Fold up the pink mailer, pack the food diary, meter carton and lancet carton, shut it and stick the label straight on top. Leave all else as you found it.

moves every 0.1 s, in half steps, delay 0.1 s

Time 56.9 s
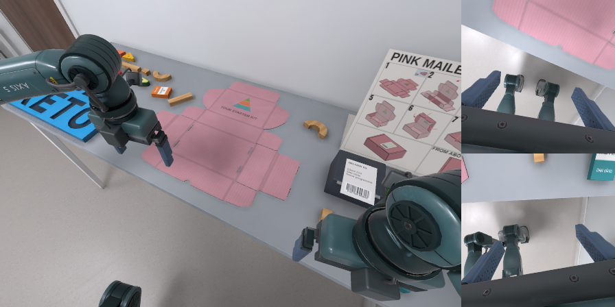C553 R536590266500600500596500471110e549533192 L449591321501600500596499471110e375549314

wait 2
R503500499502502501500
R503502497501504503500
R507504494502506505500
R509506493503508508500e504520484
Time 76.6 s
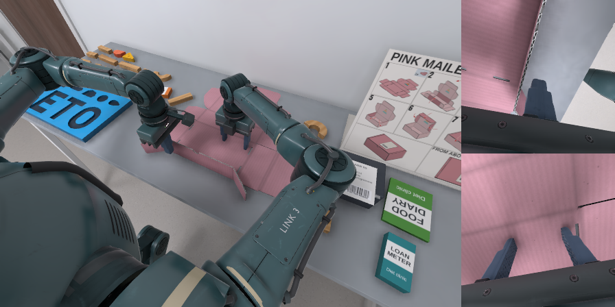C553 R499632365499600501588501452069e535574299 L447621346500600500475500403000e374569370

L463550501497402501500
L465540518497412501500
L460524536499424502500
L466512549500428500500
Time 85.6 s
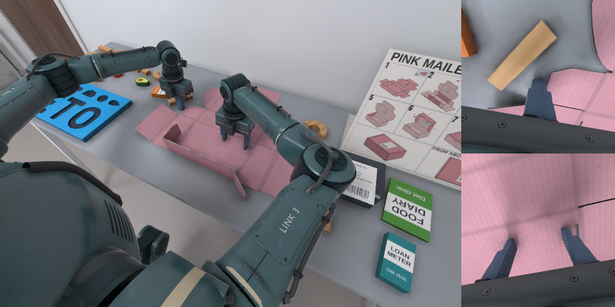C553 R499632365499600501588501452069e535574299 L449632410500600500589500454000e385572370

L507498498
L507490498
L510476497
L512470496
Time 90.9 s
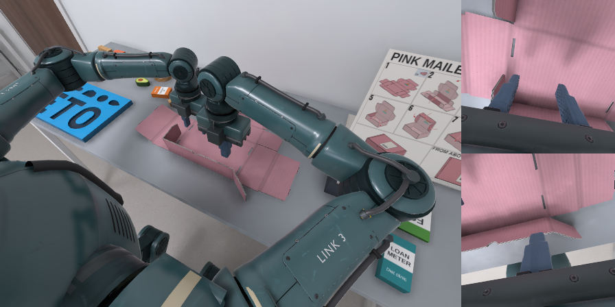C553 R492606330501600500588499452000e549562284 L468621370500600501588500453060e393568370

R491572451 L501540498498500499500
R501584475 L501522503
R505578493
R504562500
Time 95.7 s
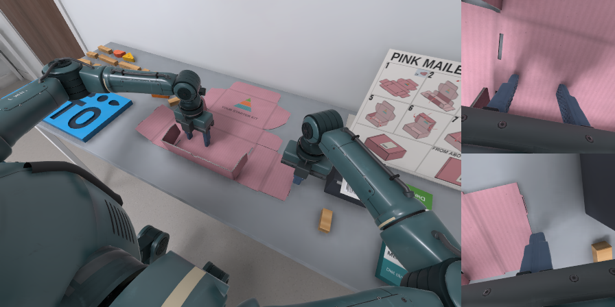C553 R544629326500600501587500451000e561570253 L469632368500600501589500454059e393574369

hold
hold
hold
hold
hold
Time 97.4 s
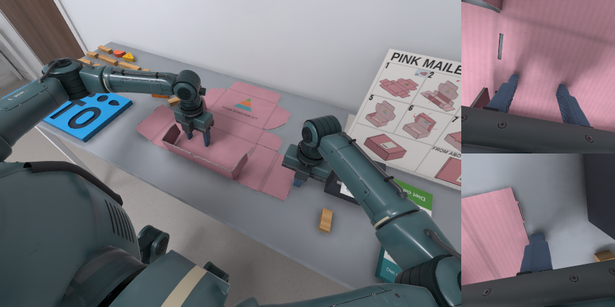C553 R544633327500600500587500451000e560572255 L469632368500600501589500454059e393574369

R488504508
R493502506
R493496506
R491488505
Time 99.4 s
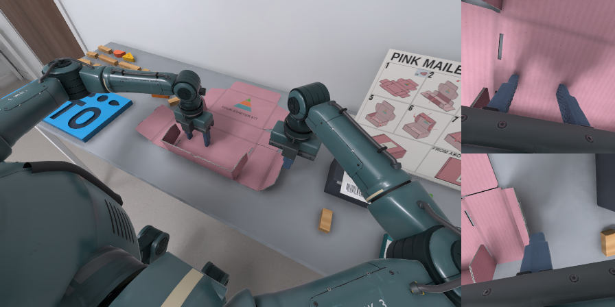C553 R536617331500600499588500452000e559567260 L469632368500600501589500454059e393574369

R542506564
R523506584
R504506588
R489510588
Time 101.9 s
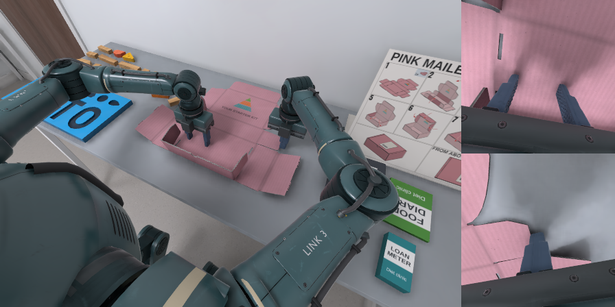C553 R538632361501600499588499452000e545572288 L469632368500600501589500454059e393574369

R483466511
R478466513
R473466515
R474472516
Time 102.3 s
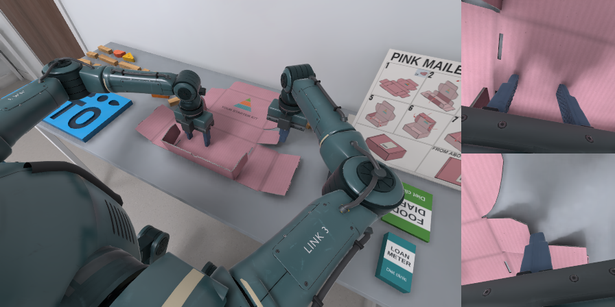C553 R536624362501600499588499453000e545569289 L469632368500600501589500454059e393574369

R504498500
R537528482
R537558482
R515572495 L501526498
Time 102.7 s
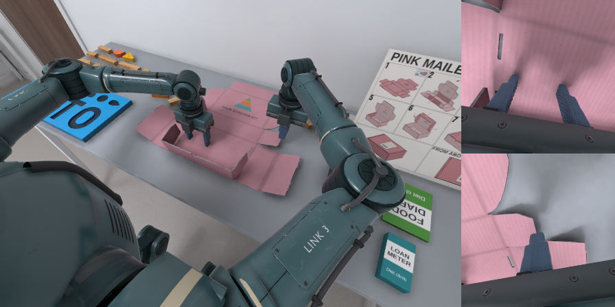C553 R538623362500600500588500453000e546569288 L469632368501600501589500454059e393574369

R497552503
R491520507
R490502509
R491496507
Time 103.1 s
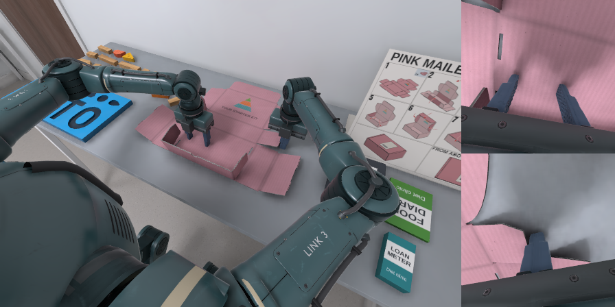C553 R538633362500600500588500453000e545573288 L469632368500600501589500454059e393574369

R488480508e497482507
R483468511
R478466513
R474472516
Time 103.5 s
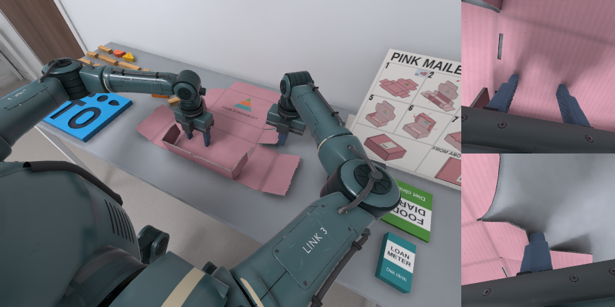C553 R536627363500600500588500453000e544570290 L469632368500600501589500454059e393573369

R472474517
R467478519
R458478524
R452480529
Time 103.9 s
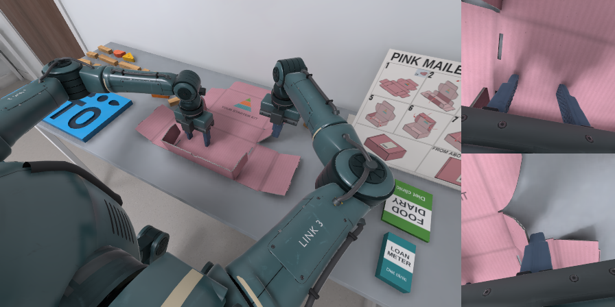C553 R529621366500600500588500453000e541567294 L469632368500600501589500454059e393573369

R453490527
R458504524
R459516523
R462526521
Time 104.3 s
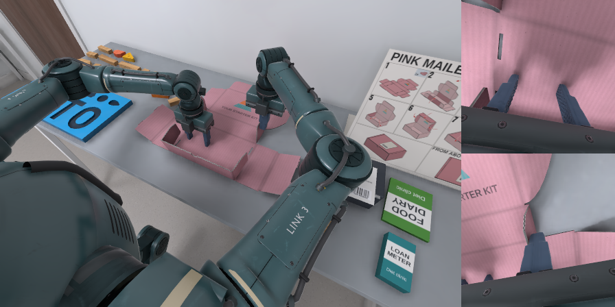C553 R520619371500600500588500453000e536567299 L469632368500600501589500454059e393573369

R469536520
R476544517
R485546511e485514511
R491542507
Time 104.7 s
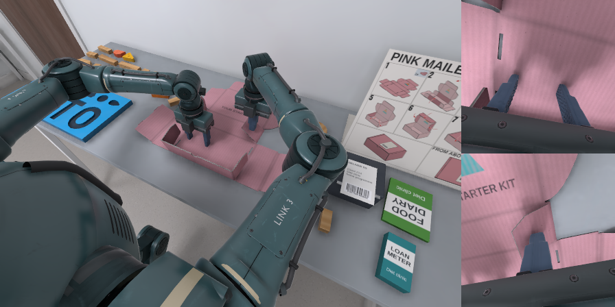C553 R512627375500600500588500453000e530571303 L469632368500600501589500454059e393574369

R496526505
hold
hold
R504482500
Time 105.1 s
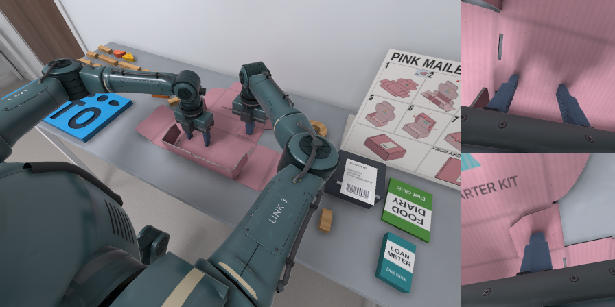C553 R512631376500600500588500453000e529572304 L469632368500600501589500454059e393574369

R512458496
R529448488
R545456479
R560470472
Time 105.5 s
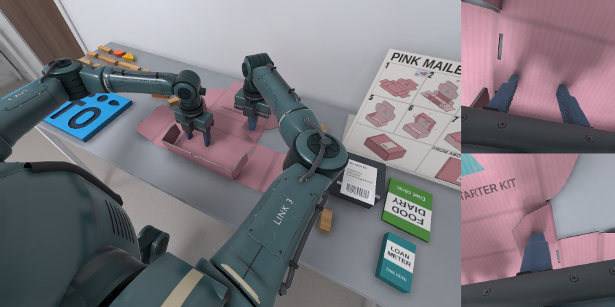C553 R514623374500600500588500453000e532569302 L469632368501600501589500454059e393574369

R561480470500500500515
R543468483
R519452501498500499540e502470501
R495460517498500499534e482472519
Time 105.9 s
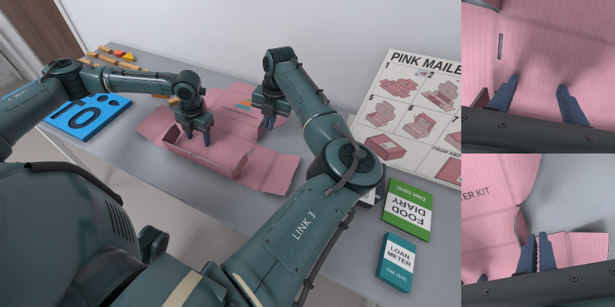C553 R526614368500600500588500453015e539564296 L469632368500600501589500454059e393573369

R479480526e473484526
R480492529
R489496528
R495514517
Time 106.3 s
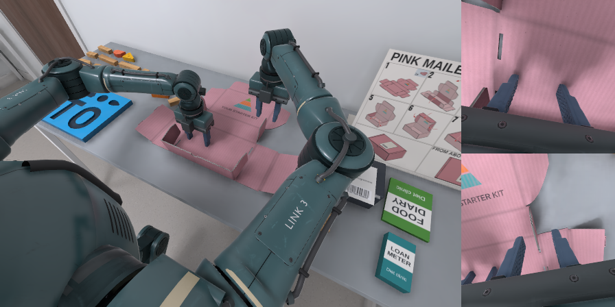C553 R523609373500600499588499453044e533561301 L469632368500600501589500454059e393573369

R499534508
R503544503
R501542503
R502526501
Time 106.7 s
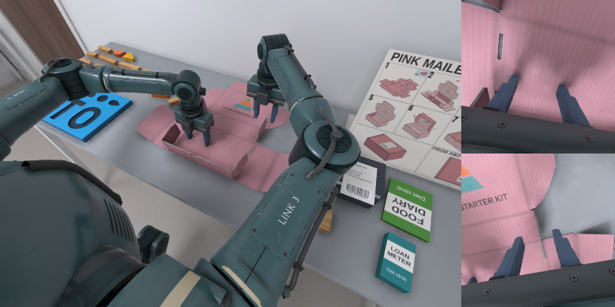C553 R522615375500600499588499453044e532564302 L469632368500600501589500454059e393573369

R502512501
hold
R501502503499500502460
R501502503499500502460
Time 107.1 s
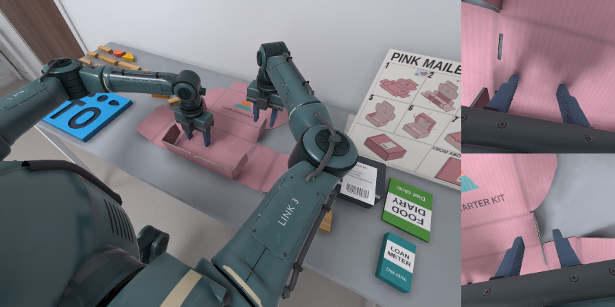C553 R522618375500600500588499453044e533566302 L469632368500600501589500454059e393573369

R501502503500500500460
hold
hold
hold
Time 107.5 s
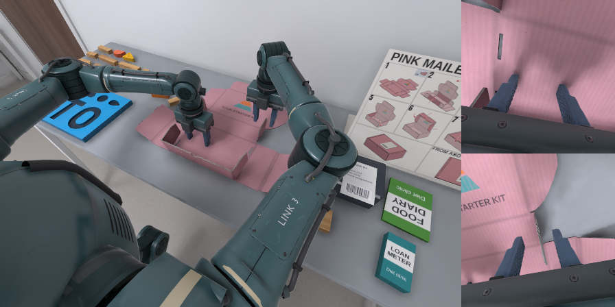C553 R522618375500600500588500453039e533566302 L469632368500600501589500454059e393573369

R502502501500500500465
hold
hold
R501504503
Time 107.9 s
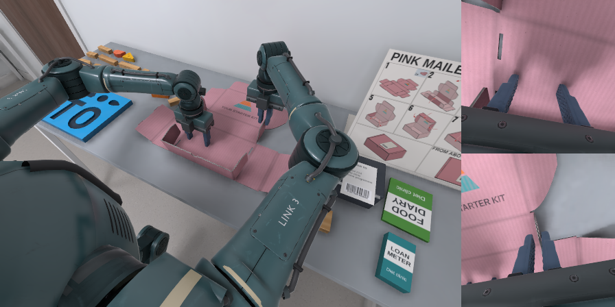C553 R522618375500600500588500453004e533566301 L469632368500600501589500454059e393573369

hold
hold
R500498496511500494500
R496494488522500487500
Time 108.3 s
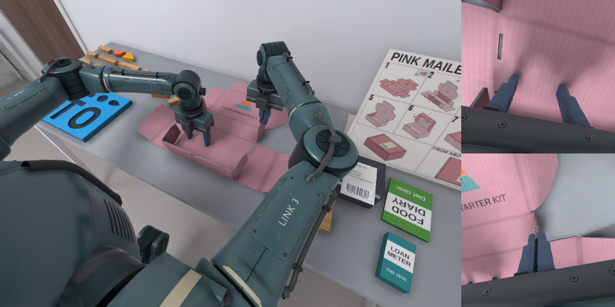C553 R522617375500600501588500453002e535566300 L469632368501600501589500454059e393573369

R494492483525500486500e548490454
R492492482525500486500
R490494481525498486500
R491494479525498486500
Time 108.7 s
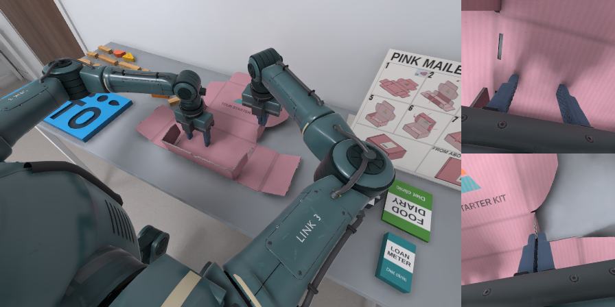C553 R520615372510598519588500453002e543565292 L469632368500600501589500454059e393574369

R489496479525498486500
R489498479525498486500
R487500478523498485500
R487502478523498485500
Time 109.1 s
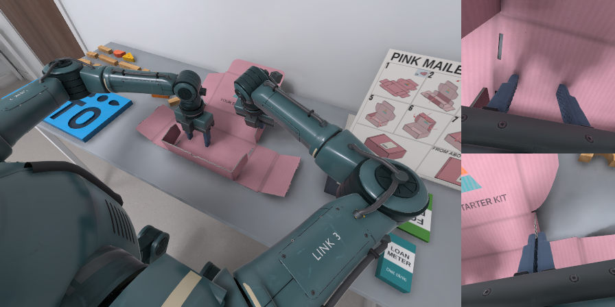C553 R518614367521590539588500453002e549565284 L469632368501600501588500453059e393574369

R485504477522498487500
R485508477522498487500
R485510477522498487500
R484514474520498488500
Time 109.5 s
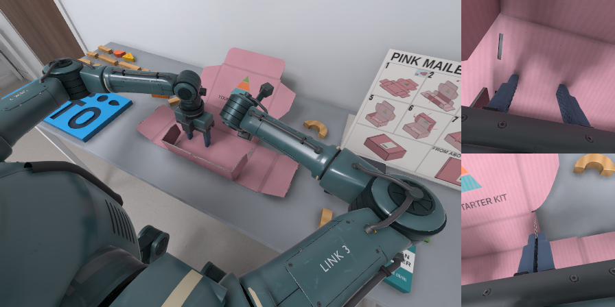C553 R516613363531577556588500452002e552567279 L469632368500600501588500453059e393574369

R481522471503498497500e502508494
R479532466487498506500e501500498
R479540466475498514500
R481548467468498515500
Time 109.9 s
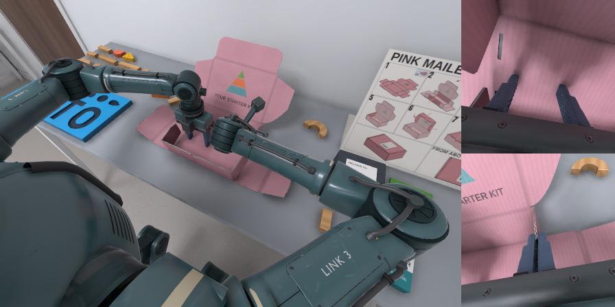C553 R513616356533572561588501452003e553569277 L469632368501600501588500453059e394573369

R483552472464496516500
R485552477464496516500
R491544486468498515500
R495534491474498511500
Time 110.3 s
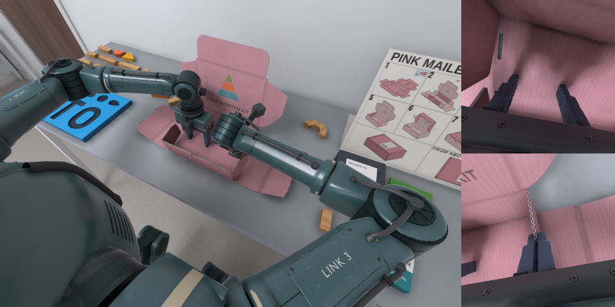C553 R509623350523587544588501452003e552570277 L469632368501600501588500453059e394574369

R497524497483498506500
hold
hold
hold
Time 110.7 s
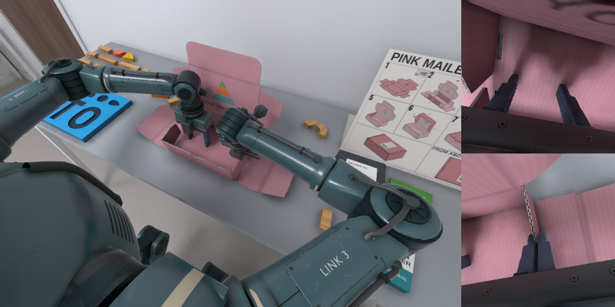C553 R509625349520591537588501452003e552571278 L469632368501600501588500453059e394574369

R501514503483498506500 L491486490499498502460
R500514500471498512500 L485446479499498502460
R499512497469498514500 L483412476500498500460
R498510495470500512500e488492521 L477408476500498500460e480454507
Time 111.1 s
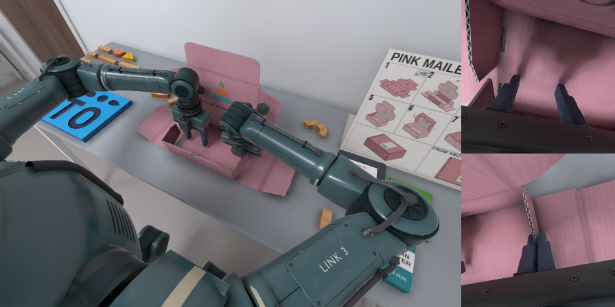C553 R509626350513595527588501453003e551570280 L467624365500600501588500453045e391569370

R497510497471500512500 L460426480500500500460e464458505
R497510497471500512500 L441448486
L421478493
L416504501
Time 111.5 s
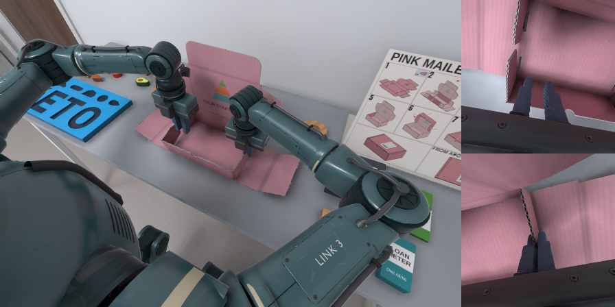C553 R508625349505599511588501453003e549569283 L459610361500600501588500453014e384563371

R501510498496498500500 L450520517
L493524534
L517526539
R498510499 L520522538
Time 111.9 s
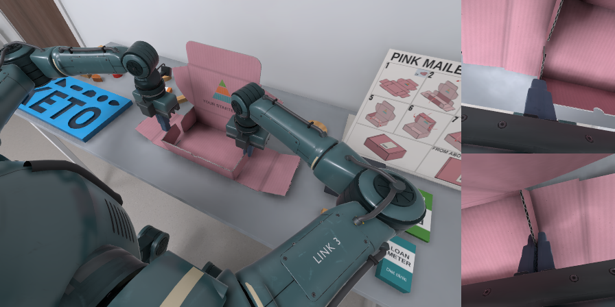C553 R509626349504600509588501453003e549569283 L448613365500600501589500454000e374565370

L514516531
L502506529500498500500
L472498538
L440490549
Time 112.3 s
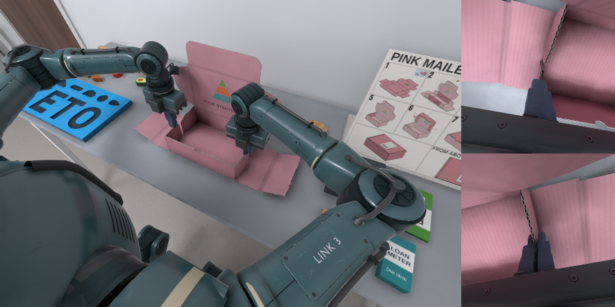C553 R508626349504600509588501453003e549569283 L450615371500600500589500454000e375566370

L425490554
L423496554e435492485
L424508552e436492483
L425516550
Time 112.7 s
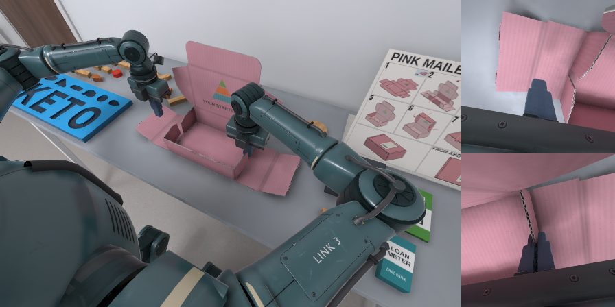C553 R508626349504600509588501453003e549569283 L434614384500600500589500454000e358565367

R500510500 L425524548
L431534544
L454552529
L482560514
